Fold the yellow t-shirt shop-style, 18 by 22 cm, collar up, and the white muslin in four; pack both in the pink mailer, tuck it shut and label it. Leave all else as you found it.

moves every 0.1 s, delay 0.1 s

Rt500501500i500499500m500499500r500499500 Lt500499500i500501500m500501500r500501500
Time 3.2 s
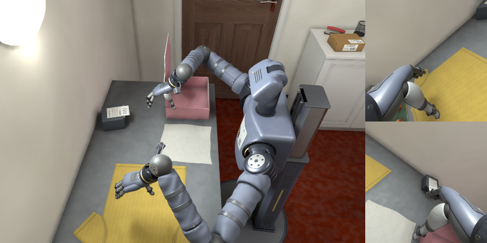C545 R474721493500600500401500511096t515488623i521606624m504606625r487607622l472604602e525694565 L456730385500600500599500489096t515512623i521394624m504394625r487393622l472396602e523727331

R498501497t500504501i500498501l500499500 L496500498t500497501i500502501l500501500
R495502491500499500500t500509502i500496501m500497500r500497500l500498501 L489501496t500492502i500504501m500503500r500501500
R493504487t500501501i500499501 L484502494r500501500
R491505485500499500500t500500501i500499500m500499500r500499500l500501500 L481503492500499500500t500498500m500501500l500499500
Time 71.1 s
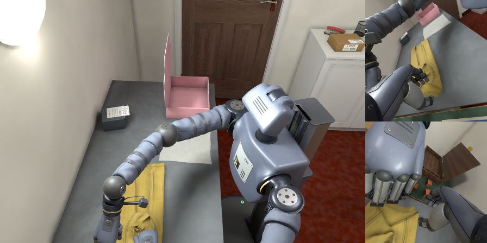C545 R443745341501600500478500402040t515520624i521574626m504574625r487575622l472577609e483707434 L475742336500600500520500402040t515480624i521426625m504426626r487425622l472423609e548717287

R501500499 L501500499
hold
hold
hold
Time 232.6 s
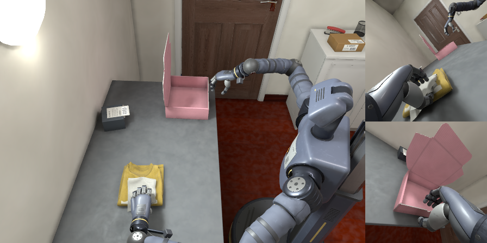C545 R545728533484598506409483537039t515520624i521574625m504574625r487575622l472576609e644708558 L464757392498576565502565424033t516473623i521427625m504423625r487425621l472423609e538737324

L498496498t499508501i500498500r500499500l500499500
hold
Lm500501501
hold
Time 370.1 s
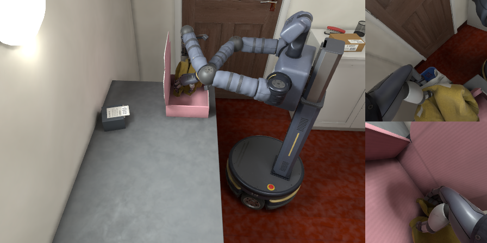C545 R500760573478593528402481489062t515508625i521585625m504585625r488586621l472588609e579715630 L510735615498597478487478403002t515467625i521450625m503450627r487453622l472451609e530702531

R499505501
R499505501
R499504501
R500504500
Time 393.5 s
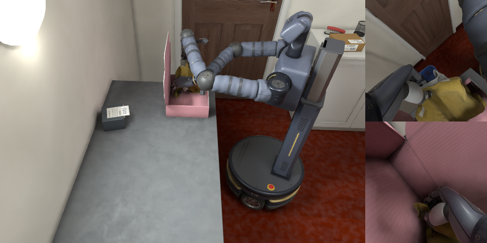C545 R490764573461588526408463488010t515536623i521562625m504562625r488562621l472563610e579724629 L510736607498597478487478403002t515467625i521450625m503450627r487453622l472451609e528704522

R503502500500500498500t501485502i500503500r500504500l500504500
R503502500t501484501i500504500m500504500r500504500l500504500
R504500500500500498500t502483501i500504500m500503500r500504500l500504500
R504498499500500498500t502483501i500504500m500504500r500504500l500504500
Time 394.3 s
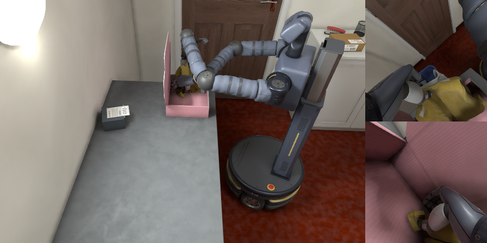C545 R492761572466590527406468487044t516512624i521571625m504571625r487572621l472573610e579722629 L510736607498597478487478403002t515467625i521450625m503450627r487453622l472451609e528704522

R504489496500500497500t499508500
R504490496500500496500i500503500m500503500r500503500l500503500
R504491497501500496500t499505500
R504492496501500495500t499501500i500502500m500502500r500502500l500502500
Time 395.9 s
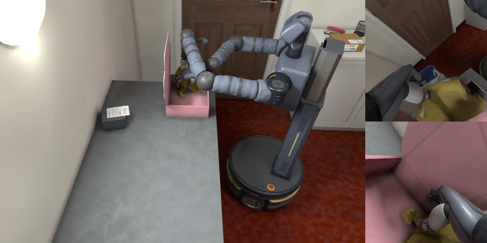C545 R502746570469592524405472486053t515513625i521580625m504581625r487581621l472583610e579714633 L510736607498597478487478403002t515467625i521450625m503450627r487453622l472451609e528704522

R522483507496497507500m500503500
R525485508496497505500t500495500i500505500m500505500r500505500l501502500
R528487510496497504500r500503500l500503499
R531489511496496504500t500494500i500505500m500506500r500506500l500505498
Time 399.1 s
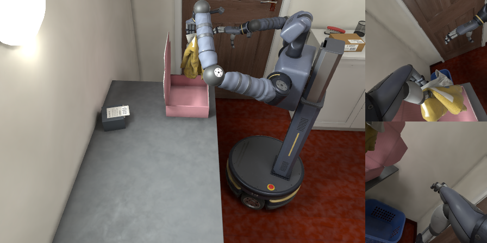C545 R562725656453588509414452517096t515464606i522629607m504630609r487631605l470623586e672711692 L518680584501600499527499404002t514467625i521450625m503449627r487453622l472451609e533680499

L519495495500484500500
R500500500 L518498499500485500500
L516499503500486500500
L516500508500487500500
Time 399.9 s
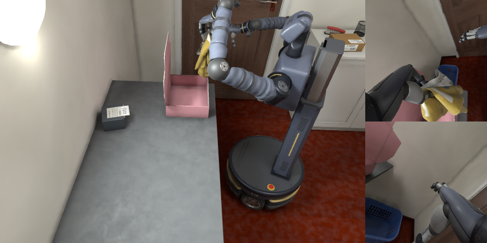C545 R563725659454588511415452521096t515463606i522630607m504630608r487631605l470623586e674711692 L534677586500600500566500425002t514467625i521450625m503449627r487453622l472451609e537671500

L513501516500490500500
L507501510500494500500
L502500503500498500500
hold
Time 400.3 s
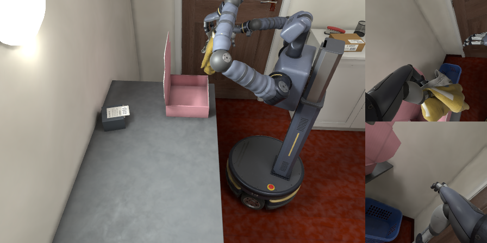C545 R563725659454588511415452521096t515463606i522630607m504630608r487631605l470623586e674711692 L538678593500600500576500434002t514467625i521450625m503449627r487453622l472451609e540666507

hold
L500500500
B500500499
B500500497
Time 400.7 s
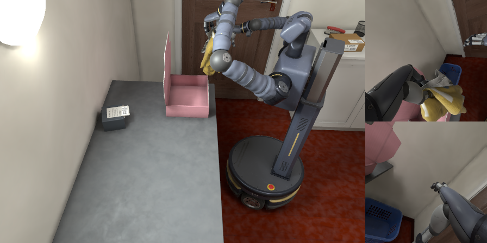C545 R563725659454588511415452521096t515463606i522630607m504630608r487631605l470623586e674711692 L538678593500600500576500435002t514467625i521450625m503449627r487453622l472451609e540666507

B500500494
B500500491
B500500489
B500500488
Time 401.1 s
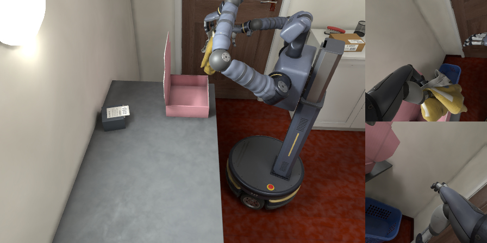C545 R565725661454588512415453523096t515463606i522630607m504630608r487631605l470623586e676711691 L539678595500600500575500433002t514467625i521450625m503449627r487453622l472451609e539666509

B500500486
B500500485
B500500484
B500500484
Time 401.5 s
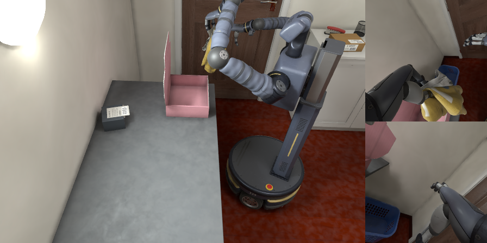C545 R569725664455588514416452526096t515463606i522630607m504630608r487631605l470623586e681711690 L541678599500600500572500430002t514467625i521450625m503449627r487453622l472451609e537666513

B500500483
B500500483
B500500484
B500500486
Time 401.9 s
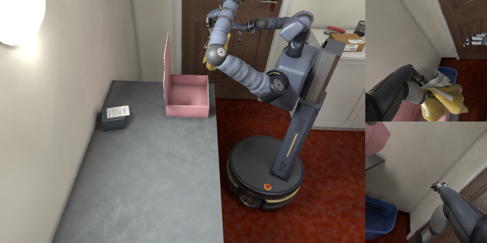C545 R575725668455588516417452530096t515463606i522630607m504630608r487631605l470623586e688711688 L543678605500600500568500427002t514467625i521450625m503449627r487453622l472451609e535666519

B500500487
B500500488
B500500490
B500500493
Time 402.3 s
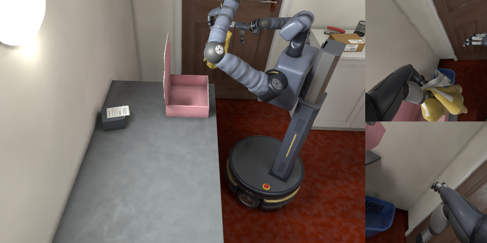C545 R580725671456588518419452534096t515463606i522630607m504630608r487631605l470623586e694711686 L546678609500600500565500424002t514467625i521450625m503449627r487453622l472451609e534666524

B500500496
B500500498
B500500496
B500500489
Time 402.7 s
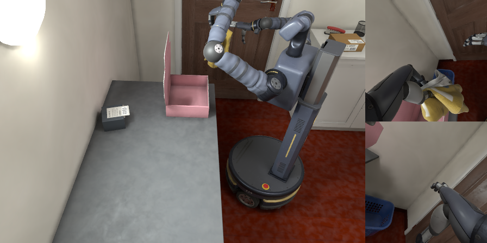C545 R582725672456588519419452535096t515463606i522630607m504630608r487631605l470623586e696711686 L547678611500600500564500423002t514467625i521450625m503449627r487453622l472451609e534666525

B500500479
R501500501 B500500469
B500500460
L501500501 B500500451
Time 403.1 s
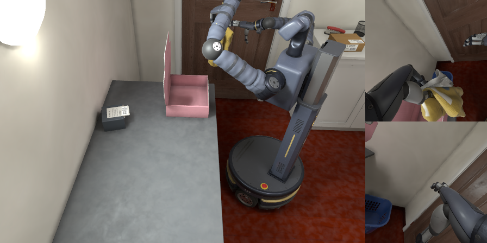C545 R589725676458588521421453540096t515463606i522630607m504630608r487631605l470623586e704711683 L550678617500600500559500420002t514467625i521450625m503449627r487453622l472451609e532666532

R501500500 B500500443
R502500500 B500500437
L501499500 B500500432
L501499500 B500500427
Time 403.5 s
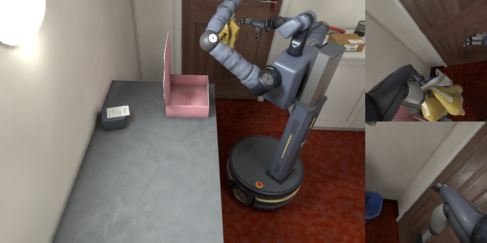C545 R611725684462588528429453552096t515463606i522630607m504630608r487631605l470623586e725711672 L562678633500600500545500411002t514467625i521450625m503450627r487453622l472451609e531666552

L501499500 B500500423
B500500421
R501499500500501500500 B500500420
B500500420
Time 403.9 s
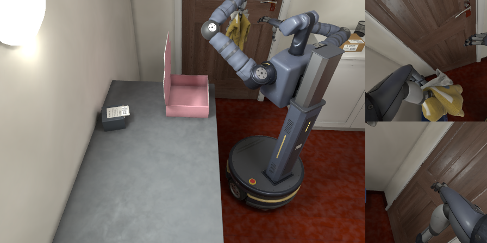C545 R643725690469588536443453567096t515463606i522630607m504630608r487631605l470623586e751711651 L584678651500600500523500403002t515467625i521450625m503450627r487453622l472451609e534666580

B500500422
B500500425
B500500430
R499500500 B500500435
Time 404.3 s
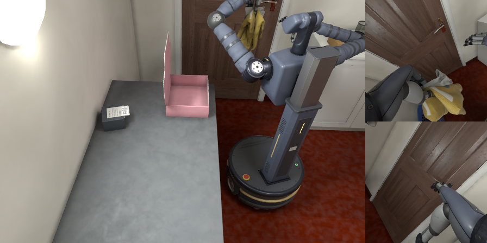C545 R676725688479588543461452579096t515463606i522630607m504630608r487631605l470623586e772711624 L609678664500600500500500400002t515467625i521450625m503450627r487453622l472451609e544666607

B500500441
B500500448
B500500457
R499500500 L499500499 B500500466
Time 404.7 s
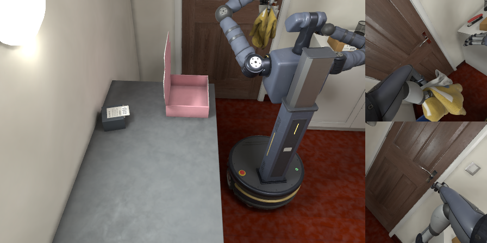C545 R700725681487588546477452585096t515463606i522630607m504630608r487631605l470623586e783711601 L630678669500600500481500402002t515467625i521450625m503450627r487453622l472451609e556666625

B500500475
R498500500 L498500500 B500500485
R498500500500499500500 L498500500
B496500500
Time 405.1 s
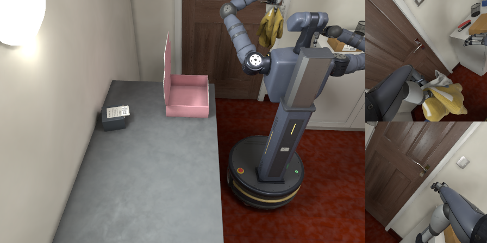C545 R710725676491588547484452586096t515463606i522630607m504630608r487631605l470623586e786711590 L640678670500600500473500404002t515467625i521450625m503450627r487453622l472451609e562666632

B489500501
B481500501
B474500500
L500498497 B467500500
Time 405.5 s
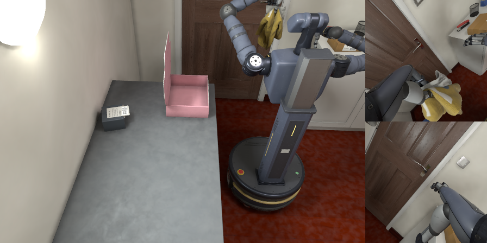C545 R710725672490588546483453586096t515463606i522630607m504630608r487631605l470623586e786711586 L639679667500600499473499404002t515467625i521450625m503450627r487453622l472451609e562667628

B460500500
B455500500
B449500500
B444500500
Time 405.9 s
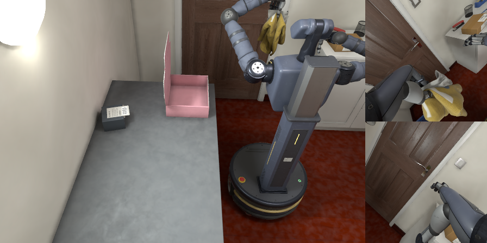C545 R709725655490588546483453586096t515463606i522630607m504630608r487631605l470623586e786711569 L639678649500600500473500404002t515467625i521450625m503450627r487453622l472451609e562666611

B440500500
B437500500
B433500500
B431500500
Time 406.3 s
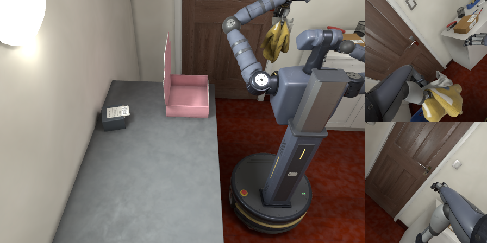C545 R709725629490588546483453586096t515463606i522630607m504630608r487631605l470623586e786711543 L639678623500600500473500404002t515467625i521450625m503450627r487453622l472451609e561666585

B430500501
B429500501
B429500500
B430500500
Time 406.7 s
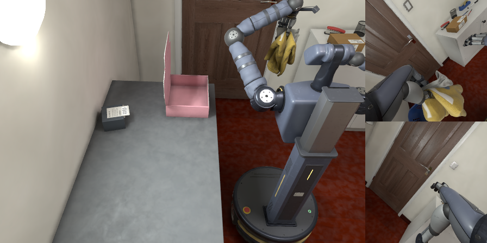C545 R709725598490588547483452586096t515463606i522630607m504630608r487631605l470623586e785711512 L638678592500600500473500404002t515467625i521450625m503450627r487453622l472451609e561666554

B432500500
B434500500
B437500500
B441500500
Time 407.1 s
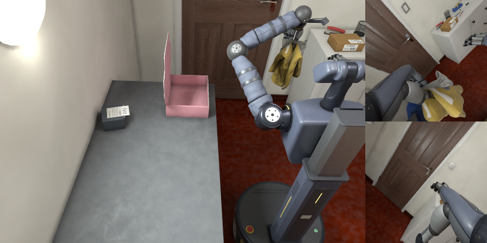C545 R708725568490588547483452586096t515463606i522630607m504630608r487631605l470623586e785711482 L638678562500600500473500404002t515467625i521450625m503450627r487453622l472451609e560666524

B446500500
B451500500
B457500500
B463500500
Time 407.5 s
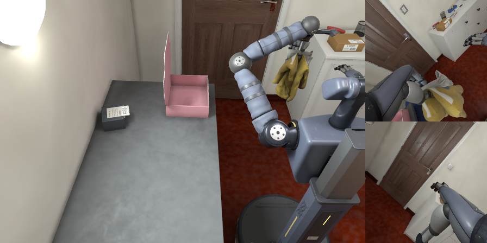C545 R708725543490588547483452586096t515463606i522630607m504630608r487631605l470623586e784711458 L638678537500600500473500404002t515467625i521450625m503450627r487453622l472451609e560666500

B470500500
B477500500
B484500500
B491500500
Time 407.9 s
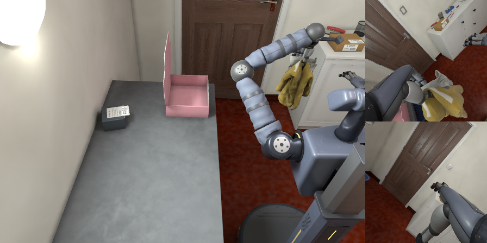C545 R708725529490588547483452586096t515463606i522630607m504630608r487631605l470623586e784711444 L637678523500600500473500404002t515467625i521450625m503450627r487453622l472451609e560666486

B497500502
B500500506
B500500512
B500500519
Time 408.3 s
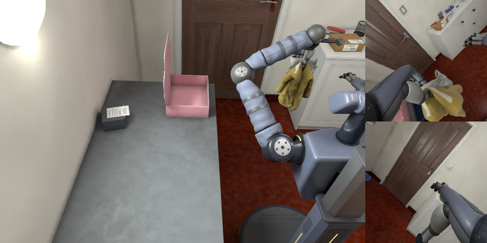C545 R707725528490588547482452586096t515463606i522630607m504630608r487631605l470623586e784711442 L637678521500600500474500403002t515467625i521450625m503450627r487453622l472451609e559666483

B500500526
R499499500 B500500533
R499500501 L499500500 B500500539
L498500500 B500500544
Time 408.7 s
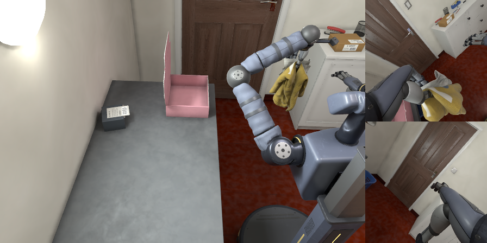C545 R697725532486588546476452585096t515463606i522630607m504630608r487631605l470623586e781711452 L628678520500600500481500402002t515467625i521450625m503450627r487453622l472451609e554666476

R499500500 B500500550
B500500555
B500500560
B500500564
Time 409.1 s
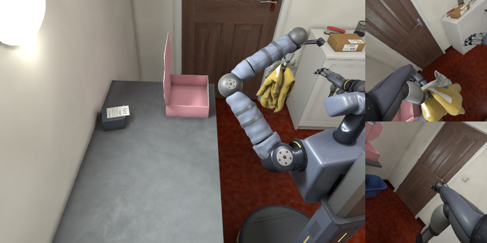C545 R677725538480588543463452580096t515463606i522630607m504630608r487631605l470623586e772711472 L610678516500600500496500400002t515467625i521450625m503450627r487453622l472451609e543667461

B500500569
R499499499 B500500572
B500500575
B500500578
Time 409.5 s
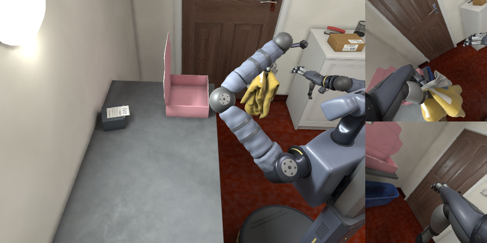C545 R649725541471588538448453571096t515463606i522630607m504630608r487631605l470623586e754711496 L588678506500600500517500401002t515467625i521450625m503449627r487453622l472451609e534667438

L500499499 B500500581
L500499499500499500500 B500500582
B500500583
R500500500 B500500584
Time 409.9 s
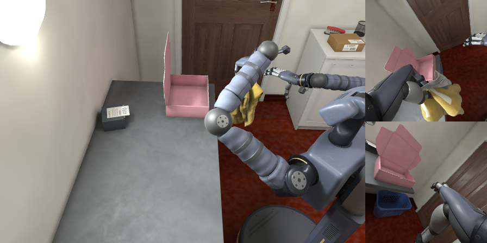C545 R615725537463588530432453556096t515463606i522630607m504630608r487631605l470623586e729711520 L564678488500600500541500409002t515467625i521450625m503449627r487453622l472451609e529666409

B500500584
B500500583
B500500582
B500500581
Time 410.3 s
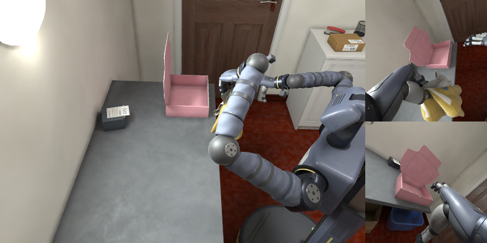C545 R582725525457588519420453537096t515463606i522630607m504630608r487631605l470623586e696711536 L546678464500600500563500422002t514467625i521450625m503449627r487453622l472451609e531666379

B500500579
B500500576
B500500572
B500500568
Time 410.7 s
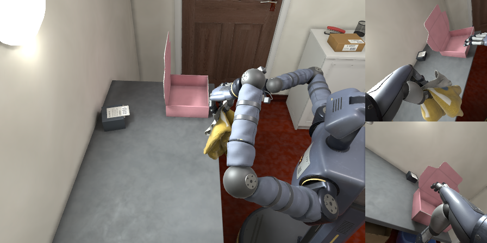C545 R555725505453588508413453516096t515463606i522630607m504630608r487631605l470623586e663711544 L534678437500600500580500440002t514467625i521450625m503450627r487453622l472451609e540666352

B500500564
B500500560
R501500500 B500500555
B500500549
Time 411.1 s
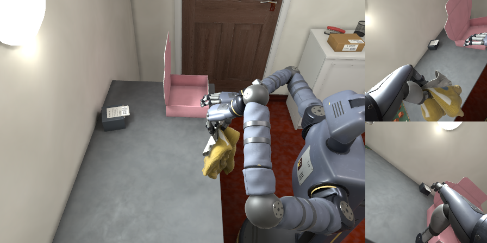C545 R536725485453588499412453499096t515463606i522630607m504630608r487631605l470623586e635711544 L530678414500600500590500457002t514467625i521450625m503450627r487453622l472451609e553666331

B500500544
L500500501 B500500538
B500500532
R501500501 B500500525
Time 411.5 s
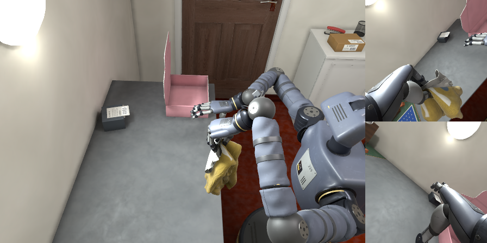C545 R526725468453588493413453487096t515463606i522630607m504630608r487631605l470623586e616711541 L529678398500600500595500470002t514467625i521450625m503450627r487453622l472451609e564666319

B500500519
L501499501500501500500 B500500512
R500499501
L500500501
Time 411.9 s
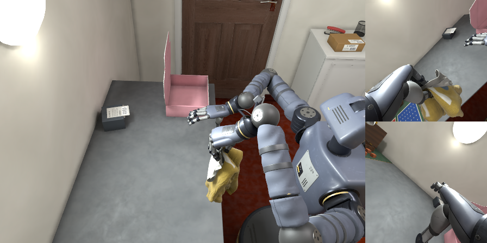C545 R523725461454588490414453481096t515463606i522630607m504630608r487631605l470623586e608711539 L530678391500600500597500475002t514467625i521450625m503450627r487453622l472451609e569667314

hold
hold
hold
hold
